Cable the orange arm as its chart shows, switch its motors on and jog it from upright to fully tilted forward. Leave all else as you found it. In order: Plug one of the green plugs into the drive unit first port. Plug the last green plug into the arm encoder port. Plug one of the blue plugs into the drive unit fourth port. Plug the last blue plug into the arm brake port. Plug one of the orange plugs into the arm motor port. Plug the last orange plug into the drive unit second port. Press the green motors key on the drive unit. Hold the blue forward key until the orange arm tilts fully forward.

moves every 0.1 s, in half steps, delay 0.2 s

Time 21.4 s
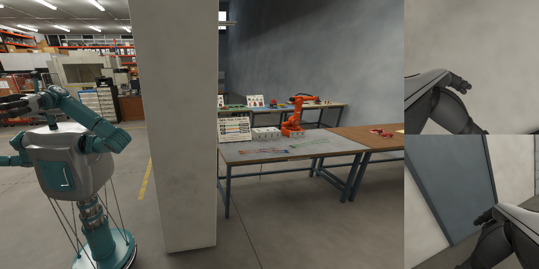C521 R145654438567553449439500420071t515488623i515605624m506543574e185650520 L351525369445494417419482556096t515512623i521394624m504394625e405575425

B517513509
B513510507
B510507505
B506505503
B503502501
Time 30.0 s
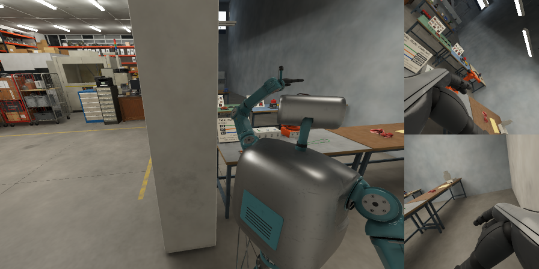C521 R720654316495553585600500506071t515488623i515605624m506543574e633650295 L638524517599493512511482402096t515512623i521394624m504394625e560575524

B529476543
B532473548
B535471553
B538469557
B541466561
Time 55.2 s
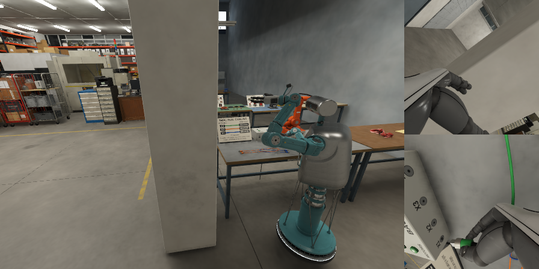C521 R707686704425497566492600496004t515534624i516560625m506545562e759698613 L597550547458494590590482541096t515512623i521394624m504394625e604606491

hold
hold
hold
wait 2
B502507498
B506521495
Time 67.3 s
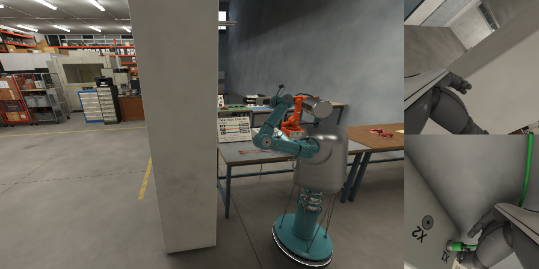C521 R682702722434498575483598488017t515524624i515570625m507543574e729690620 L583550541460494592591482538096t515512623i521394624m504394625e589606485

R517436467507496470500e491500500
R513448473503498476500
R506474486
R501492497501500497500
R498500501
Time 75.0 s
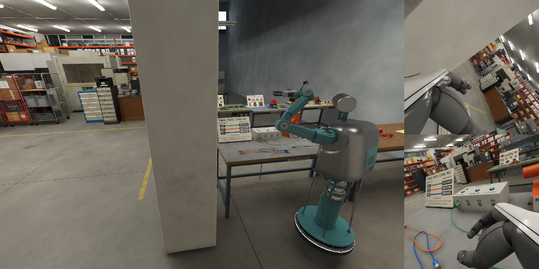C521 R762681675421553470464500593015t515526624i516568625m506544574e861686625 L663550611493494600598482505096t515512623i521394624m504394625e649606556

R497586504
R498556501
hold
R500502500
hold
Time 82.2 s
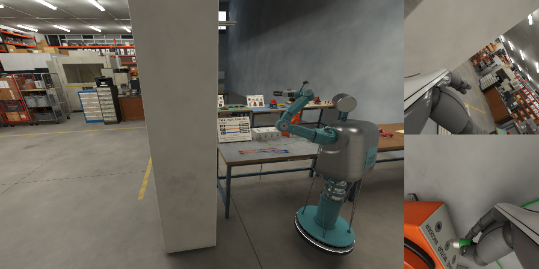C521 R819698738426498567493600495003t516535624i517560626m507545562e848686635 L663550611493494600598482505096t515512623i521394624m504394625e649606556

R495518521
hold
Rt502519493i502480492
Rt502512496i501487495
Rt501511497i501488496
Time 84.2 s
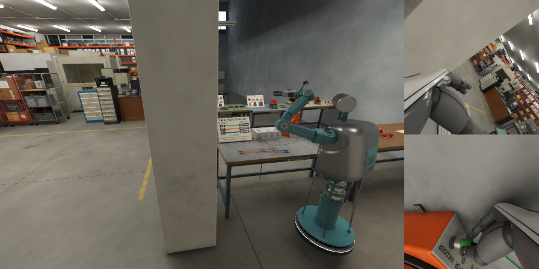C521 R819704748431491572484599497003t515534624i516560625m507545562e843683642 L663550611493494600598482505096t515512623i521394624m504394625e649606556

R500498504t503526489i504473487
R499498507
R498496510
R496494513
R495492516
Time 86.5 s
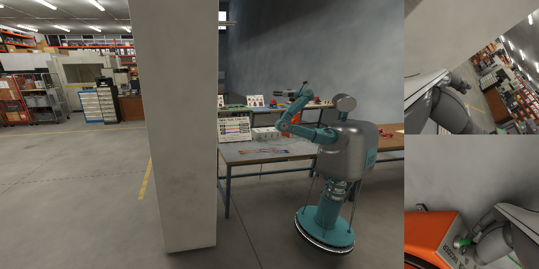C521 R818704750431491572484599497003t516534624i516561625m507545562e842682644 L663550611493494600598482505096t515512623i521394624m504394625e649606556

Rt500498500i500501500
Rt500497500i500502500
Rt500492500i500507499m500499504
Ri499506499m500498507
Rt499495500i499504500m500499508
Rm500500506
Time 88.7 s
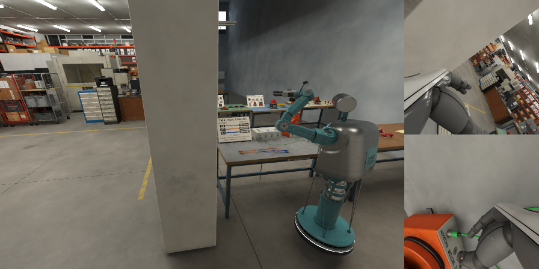C521 R830688734431506573510600501017t515525624i515569626m507543574e855686631 L663550611493494600598482505096t515512623i521394624m504394625e649606556

Li495500500m501555473
Li495500500m502549457
Lm502526462
Lm501508479
Lm500503492
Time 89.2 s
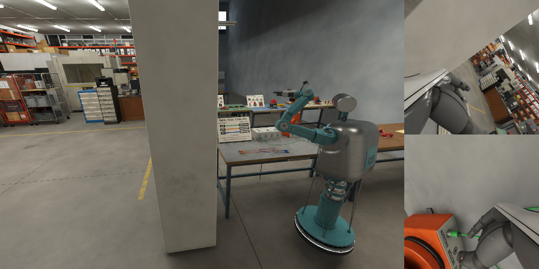C521 R830688734431506573509600501017t515525624i515569626m507543574e855686631 L663550611493494600598482505073t515512623i516395624m506453590e649606556

Lm500500495
hold
hold
L500504504498502501500m500500499
L500516518490504503500
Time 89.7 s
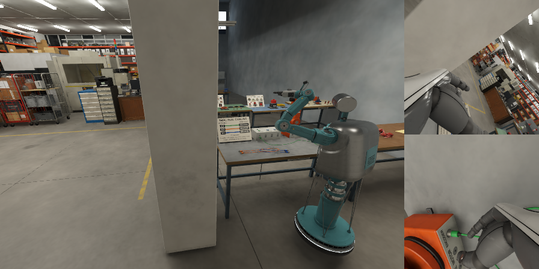C521 R830688734431506573509600501017t515525624i515569626m507543574e855686631 L663550611493494600598482505072t515512623i515395624m506456575e649606556

L500532536479510508500
L503552555468518512500
L504574570456526515500e498534519
L509596580449534519500e497546521
L515616587446544521500e497558521
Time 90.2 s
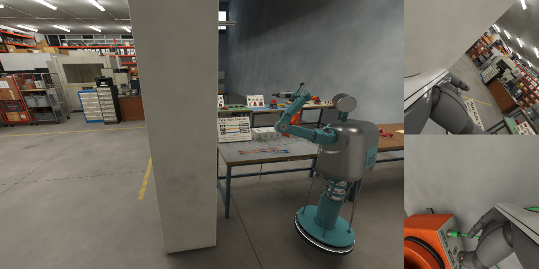C521 R830688734431506573509600501017t515525624i515569626m507543574e855686631 L663559619503511599599489499072t515512623i515395624m506456574e649609557

L521636586444552522500e498566519
L529652579444562522500e501570515
L540662570447570520500e504576512
L546670555454576516500e508582507
L552674541463580512500
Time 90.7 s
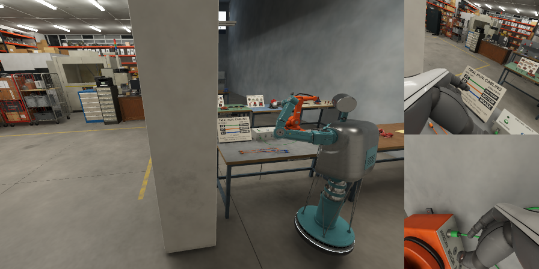C521 R830689734431506573509600501017t515525624i515569626m507543574e855686631 L671595640536559572590498456072t515512623i515395624m506456574e648624562

L556670527473580505500
L558662513483578497500
L559650502492574493500
L556638492501566488500
L554624486508558485500
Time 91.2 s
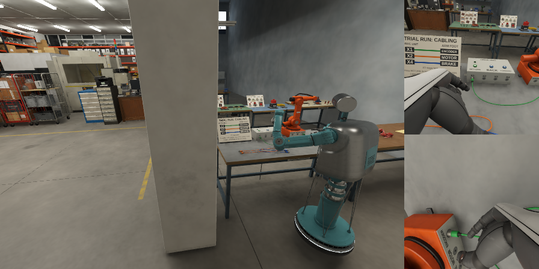C521 R830689734431506573509600501017t515525624i515569626m507543574e855686631 L686639646564575517541485410072t515512623i515395624m506456574e652646562

L550610484512548483500e525564474
L543594483513538482500e524552472
L537580484514528484500e522546473
L530566485512520485500e521540476
L522554486510514488500e519532479
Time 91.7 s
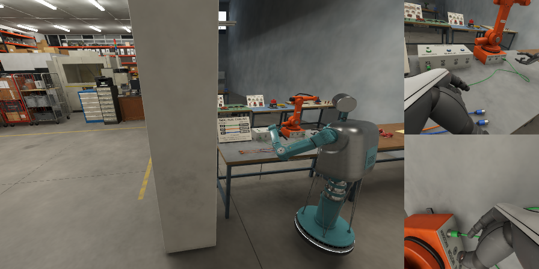C521 R830688734431506573509600501017t515525624i515569626m507543574e855686631 L700668641576565491495491400072t515512623i515395624m506456574e658665556

L515536490509510491500e514522484
L511522495e509512491
L505510497502502499500e503506496
Le499502498
hold
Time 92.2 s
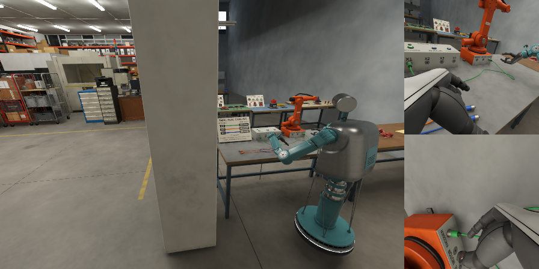C521 R830688734431506573509600501017t515525624i515569626m507543574e855686631 L705679638580559488485500401072t515512623i515395624m506456574e663672551

hold
hold
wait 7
R486492494503488487500 L518540513t500499500i500505501
R470484486503478476500 L537580528t500494502i500512502
R464482482506474472500 L547600535501500497500t500489501i500516501
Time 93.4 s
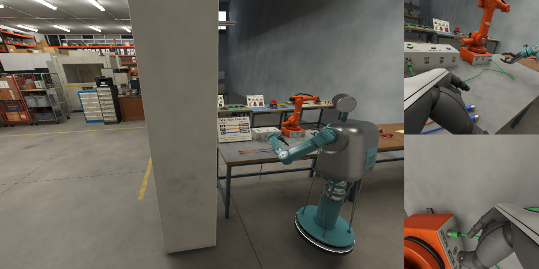C521 R829688734431506572510599501017t515525624i515569626m507543574e855686631 L705679638580559488485500401072t515512623i515395624m506456574e663672551

R463482480509472473500 L543592532t500485501i500514501
R463482480511472472500 L527560518i500512500
R462482483512472474500 L510524506t500490500i500512500
R461482481512474474500 Lt500489500i500510500
R461482481514474475500 Lt500489500i500512500
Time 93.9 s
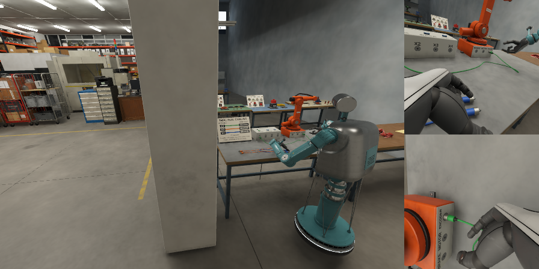C521 R819684729419521555533593513017t515525624i515569626m507543574e858683634 L714699645581558488485500401045t515496625i515417626m506456574e672681556

R461482481514472475500 Lt500490500i500505500
R462482483515472477500 Lt500491500i500506500
R462480483516472478500 Lt500491500i500504500
R461480481519474479500 Lt500498499i500506499
R461482481519474479500 Lt501488497i502516496m500500498
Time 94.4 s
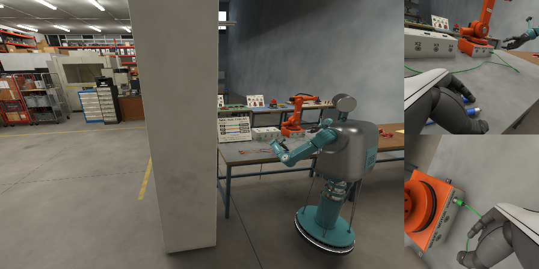C521 R809680724414534538548581534017t515525624i515569626m507543574e861679637 L714699645580558488485500401023t515481625i515429626m506456574e672681556

R461484481520472478500 Lt500497500i499500500m501500500
R461482481521472480500 Lt500493499i500504499m500500499
R461482480522474482500 Lt499502501i499493501m500500501
R461482480523474484500
R461482481524472486500
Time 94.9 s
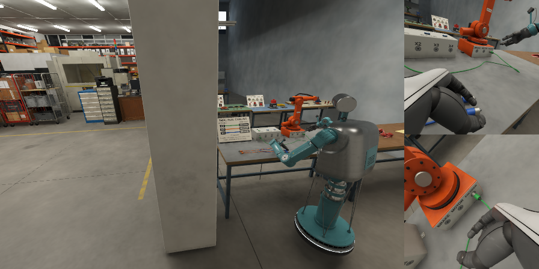C521 R799676718414546524550563559017t515525624i515569626m507543574e862676639 L714699645580558488485500401010t516472623i516437624m506456573e672681556

R461484481524472486500
R459484481525472487500
R459482481526474489500
R461482480526474489500
R461482480527474491500
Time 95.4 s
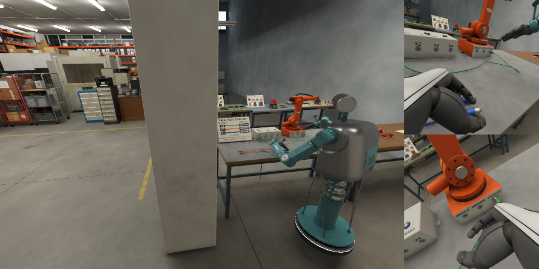C521 R788672713416553514540540582017t515525624i515569626m507543574e863674641 L714699645580558488485500401015t515474624i515433625m506456574e672681556

R461484481528472493500
R461484480528472493500
R462484479527474495500
R461484480528474497500e504494500
R464486482526474498500e504494500
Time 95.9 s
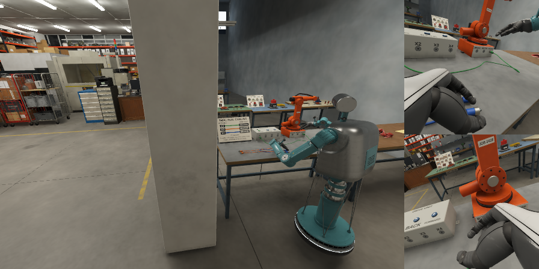C521 R778667707419558508520515597017t515525624i515569626m507543574e863674641 L714699645580558488485500401015t515474624i515433625m506456574e672681556

R478490488517484498500
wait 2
R500500500
hold
L507514514496500502500
L523540540492500502500
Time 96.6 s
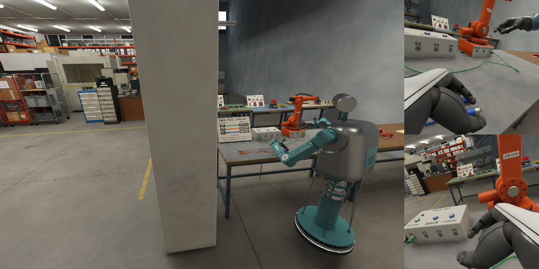C521 R772665704419558505507500600017t515525624i515569626m507543574e863673641 L714699645580558488485500401015t515474624i515433625m506456574e672681555

L529554548490500503500
L522550534
L509540513
L502532504
L501522502
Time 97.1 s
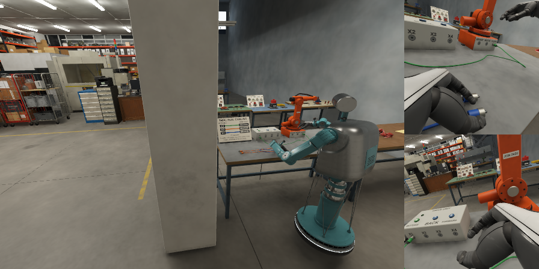C521 R772665704419558505507501600017t515525624i515569626m507543574e863673642 L719709653580559485485495401015t515474624i515432625m506456574e677681564

hold
hold
L499502498498500501500t500497500i499500501
Lt500495500i499502501
Lt500495500i500503500
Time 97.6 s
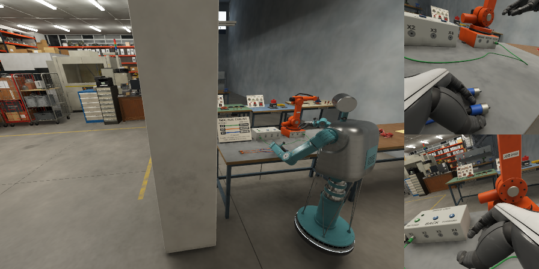C521 R772665704419558505507500600017t515525624i515569626m507543574e863673642 L719713653579559485485495401015t515474624i516433625m506456574e679682565

Lt500496500i500505500
Lt500496500i500506500
Lt500496500i500505500
Lt500496500i500506500
Lt500496499i500507498
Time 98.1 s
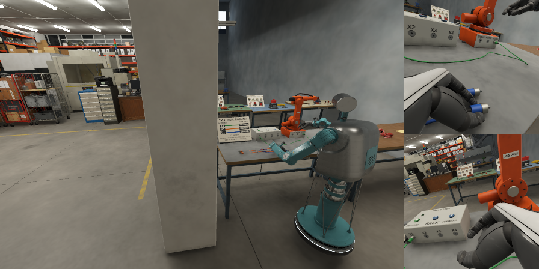C521 R772665704419558505507501600017t515525624i515569626m507543574e863673642 L719713653579559485485495401006t515468624i516437626m506456574e679682565

Lt501486495i502517494m500500498
Lt503476490i505525489m500500497
Lt503472488i505527487m500500497
Lt503472488i506528487m500500497
Lm500500497
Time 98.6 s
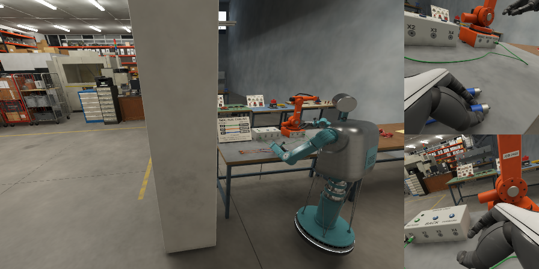C521 R772665704419558505507501600017t515525624i515569626m507543574e863673642 L719713653579559485485495401003t516466624i515440625m506456572e679682565

Li505527487m500500497
Lm500500497
hold
Lt502476491i504524490m500500497
L500484500t503473488i504528487m500500497
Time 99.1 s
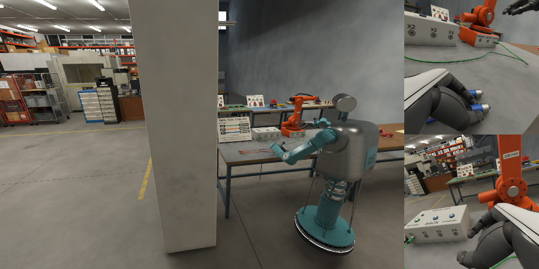C521 R772665704419558505507501600017t515525624i515569626m507543574e863673642 L719713653579559485485495401002t516465624i517440626m506456567e679682565

L497454499m500500497
L490434498500496500500t503475490i505525489m500499497
L479440495500486500500t502483494i503518493
L470456493497476499500t501488496i502513495
L463470489496468500500
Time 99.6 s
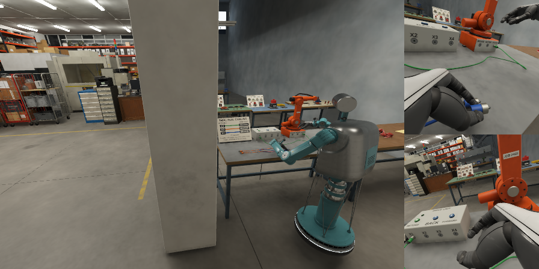C521 R772665704419558505507501600017t515525624i515569626m507543574e863673642 L717704653579559487487494401003t515465624i515440626m507455563e676681564

L461478489496462500500
L458480488497460499500i502514496
L455482487496462497500
L453482488496462497500
L455482487496460500500
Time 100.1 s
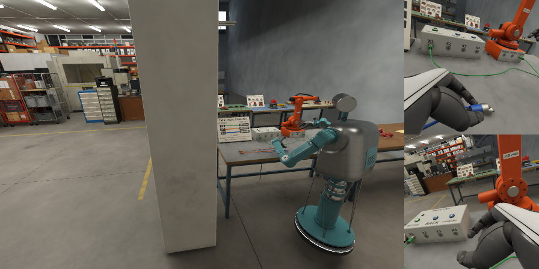C521 R772665704419558505507501600017t515525624i515569626m507543574e863673641 L707696651580559510519491402004t515466624i516440626m507455562e670680552

L455482487496460500500
L456482489496462497500
L456482489496462497500
L456482489496460497500
L456480489496460497500
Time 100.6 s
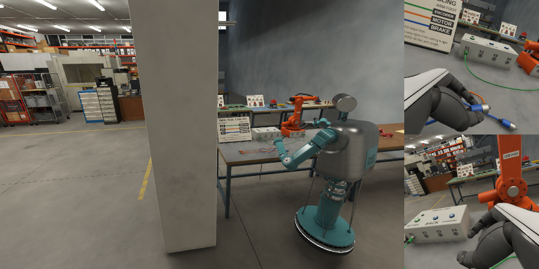C521 R772665704419558505507501600017t515525624i515569626m507543574e863673641 L695692649573559535551487415004t515466624i516440626m507455562e668679541

L458482488496462497500t502486495i502515494
L459482489496462497500t502483494i503518493
L459482489496460497500t502486496i502515495
L457482490496460497500
L457482490498462496500e509510504
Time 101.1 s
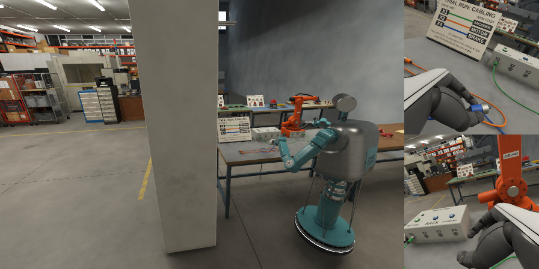C521 R772665704419558505507501600017t515525624i515569626m507543574e863673642 L683687647558559557577483439004t515466624i517440626m507455562e670681536

L459482489498462496500t502483494i503518493e508508507
L459482489498460496500t502485495i503516494
L459480489498460496500t502486495i503515494
L457482490498460496500t502483494i502517493
L458482492498462496500t502480493i502520492
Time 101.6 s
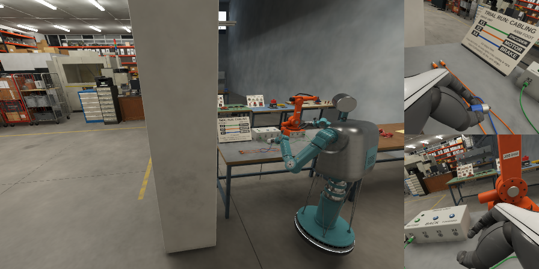C521 R772665704419558505507500600017t515525624i515569626m507543574e863673642 L671682644536558573593480470004t515466624i516440626m507455562e673684537

L460482491498462496500t502482493i503518493
L460482491498460496500t502480493i503520493
L460482491500460496500t503477491i504522491
L459482494501460497500t503475490i505525489
L469486496499470498500t503477491i505524490e499494530
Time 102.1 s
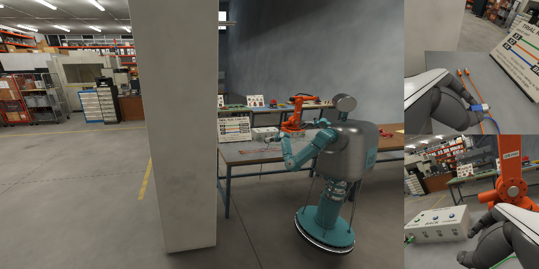C521 R772665704419558505507500600017t515525624i515569626m507543574e863673642 L659677642511558581597476504003t516466624i515440626m507455562e676686545

L486494498499484498500t502481493i504520492
L495498498t502482494i503518493
Lt501488496i502513496
hold
hold
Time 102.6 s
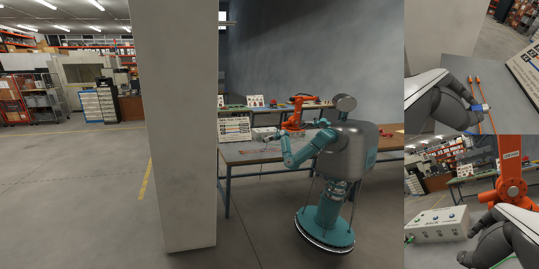C521 R772665704419558505507500600017t515525624i515569626m507543574e863673641 L653675642498558581594474521004t516466624i515440626m507455562e677686551

hold
B500501494
B500503483
B501505471
B501507459
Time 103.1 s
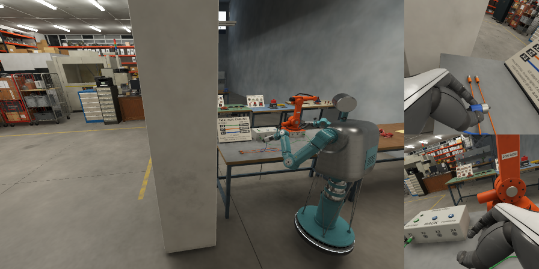C521 R774665704419558506508501600017t515525624i515569626m507543574e864673641 L654675643499558581594474520004t516466624i515439626m507455562e677686551

B501508449
B501509440
B502510434
B502511428
B502512425
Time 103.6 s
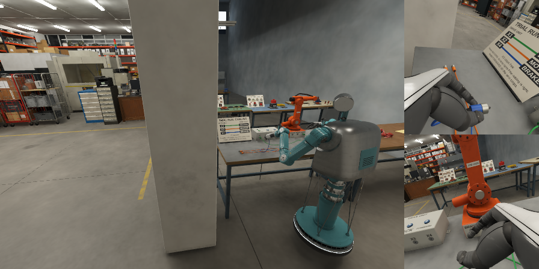C521 R798665702421558521526500597017t515525624i515569626m507543574e874673625 L669675663514558580597474503004t516466624i515439626m507455562e675686567

B502512423
B502512423
B502511426
B502511431
B502510437
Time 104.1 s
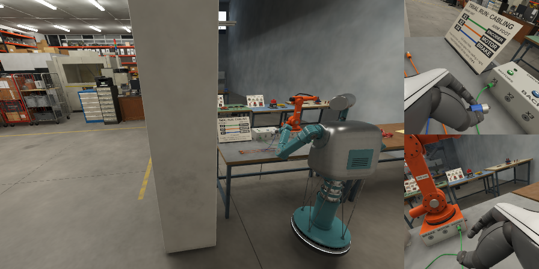C521 R834665689430558542552501585017t515525624i515569626m507543574e885673595 L699675689536558573593474475004t515466624i515439626m507455562e677686595

B502509445
B501507455
B501505465
B500503476
B500502489
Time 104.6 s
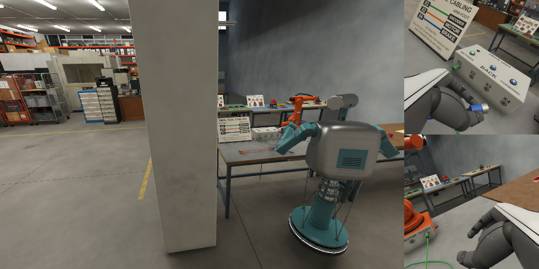C521 R857665674441558556569501572017t515525624i515569626m507543574e887673569 L726675702550558564586474456004t515466624i515439626m507455562e685686616

hold
hold
hold
hold
hold
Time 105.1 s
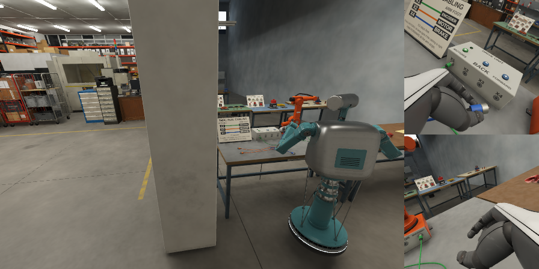C521 R860665672443558558571500570017t515525624i515569626m507543574e887673564 L730675704552558562585474453004t515466624i515439626m507455562e687686620

hold
L505516515497486495500
L510532529495474491500
L514540536493468490500
L512538537495466489500i503515495
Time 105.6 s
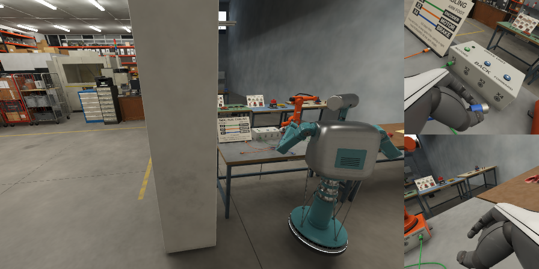C521 R860665671443558558571500570017t515525624i515569626m507543574e887673564 L730676705551558564586473457004t515466624i515439626m507455562e689686620

L512538537495466487500
L514538536495466487500t501485495i503517494
L513538534496468488500t502482494i503520492
L511538535496468488500t502479493i503522491e546490519
L509536536498466487500t502477491i503525489e545486522
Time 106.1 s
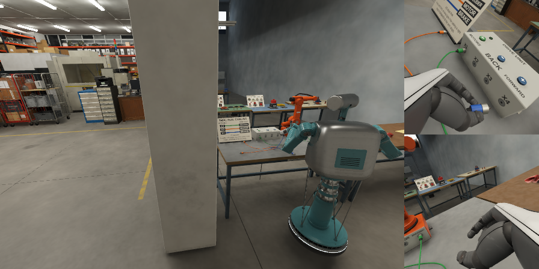C521 R860665672443558558571500570017t515525624i515569626m507543574e887673564 L733687716535557575591460488004t515466624i517440626m507455562e704687624

L509536536498468487500t503474489i503527487
L506538538500476491500t504473488i503528486
L501540542500484496500
L497540547501490497500t507474489
L496536545500494496500
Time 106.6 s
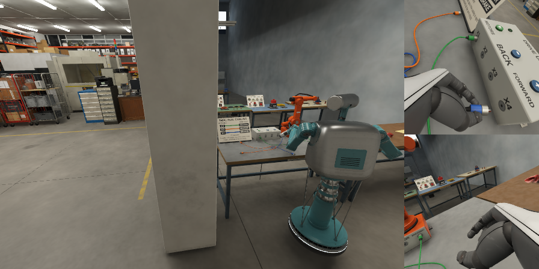C521 R860665672443558558571501570017t515525624i515569626m507543574e887673564 L734697726520555581587452511002t512465624i518441626m507455562e716684629

L496522527501496497500t509473488i503527487
L498508510
Lt510476490i503524489
Lt508483494i502516494
Lt506487496i502511496
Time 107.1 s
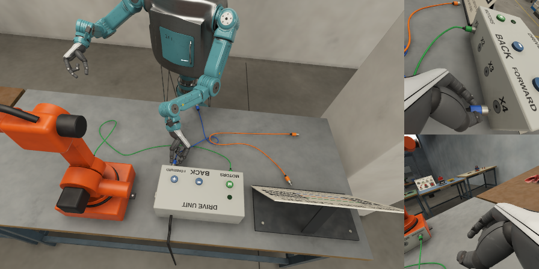C555 R375672448544558431415500447017t515525624i515569626m507543574e372680559 L485710361465555424413450503003t513466624i516441625m507455562e521686456

hold
Lt501487496i502512496
Lt500487496i502513496
hold
hold
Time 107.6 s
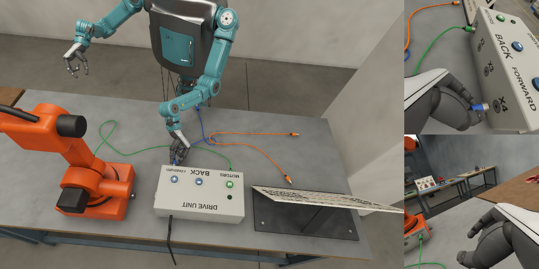C555 R375672448544558431415501447017t515525624i515569626m507543574e372680559 L485710361465555424413450503004t518466624i516440625m507455562e521686456

hold
hold
hold
hold
L502500499500502500500t499487496
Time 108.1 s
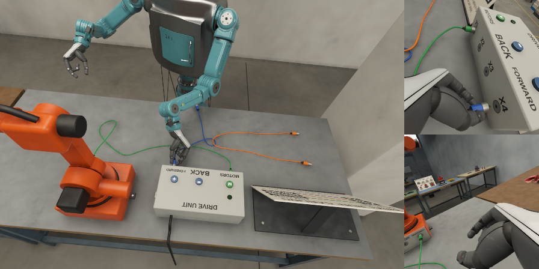C555 R375672448544558431415501447017t515525624i515569626m507543574e372680559 L485710361465555424413450503004t518466624i515440626m507455562e521686456

L502498493497508500500
L501498486496514501500
L500500487496512501500
L500500490
L498500491
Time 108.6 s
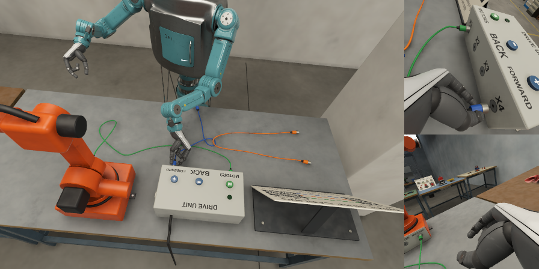C555 R375672448544558431415500447017t515525624i515569626m507543574e372680559 L485709359460553425414450510004t516466624i515440626m507455562e523687455

L500500490
L500500490
L498498491
Lt501485495i503517494
Lt502482494i503520493
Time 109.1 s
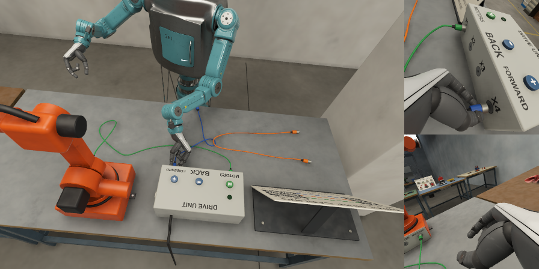C555 R375672448544558431415500447017t515525624i515569626m507543574e372680559 L485710358460553425414450511004t516466624i515440626m507455562e523686454

Lt502479492i504522491
Lt503477491i505525490
Lt503474489i505527487
Lt503473489i505528487
hold
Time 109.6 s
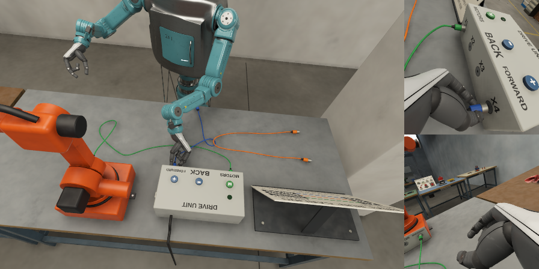C555 R375672448544558431415500447017t515525624i515569626m507543574e372680559 L485710357460553425414450511003t515465624i515440626m507455562e523686454

Li505528487
hold
hold
L494496492
L493494488
